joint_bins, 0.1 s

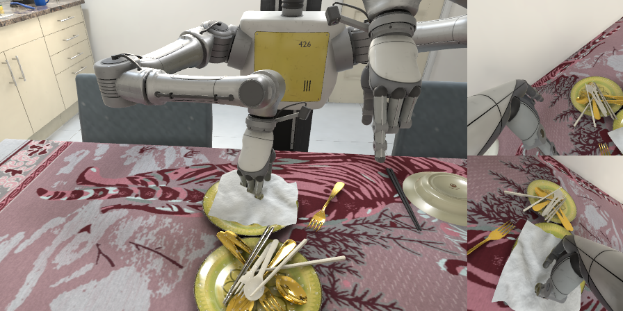R joints 79 45 -66 107 -105 96 -84, 514 -60 786, -35 13 -93, 87 -32 -37, 21, tips 14 25 134, 16 77 135, 7 47 81, -11 44 72. L joints 96 54 -60 90 -106 89 -125, 661 107 1010, 0 0 -100, -100 0 0, 73, tips 9 10 133, 17 -111 135, 7 -47 80, -11 -44 71. Torso joints 513. Camera 1153 -59 1264, -84 -10 -53, -11 99 -1

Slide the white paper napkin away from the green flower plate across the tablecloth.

127 128 127 128 127 127 128 51 128 128 128 128 128 128 128 128 128 128 128 128 128 128 128 128 128 128 128 179 128 128 128 128 128 128 128 128 128 128 128 128 128
